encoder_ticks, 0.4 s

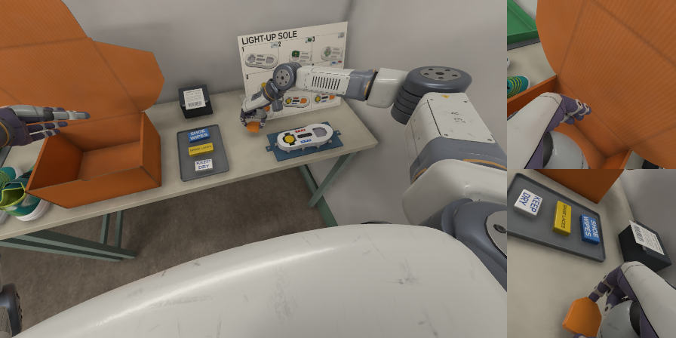R joints 80 43 -95 83 103 -45 -33, 606 -154 53, 0 -1 -100, 43 90 -1, 28, tips 15 16 124, 15 74 125, 7 44 68, -9 40 60, -20 40 55. L joints 23 44 3 126 41 -88 102, 559 307 259, 56 -62 -55, -59 -76 26, 96, tips 15 12 123, 21 -106 124, 4 -106 125, -13 -107 122, -28 -104 102. Torso joints 669. Base. Camera 116 -18 565, 50 -14 -86, -27 -96 0
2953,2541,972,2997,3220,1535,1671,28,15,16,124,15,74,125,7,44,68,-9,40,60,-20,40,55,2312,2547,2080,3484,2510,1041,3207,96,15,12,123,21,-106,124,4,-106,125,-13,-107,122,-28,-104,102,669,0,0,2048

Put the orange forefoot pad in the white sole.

2987,2674,924,3212,2779,1560,2391,13,15,29,122,16,62,123,7,44,64,-10,41,57,-21,41,52,2315,2547,2080,3484,2510,1039,3208,96,15,12,123,21,-106,124,4,-106,125,-13,-107,122,-28,-104,102,668,0,0,2048
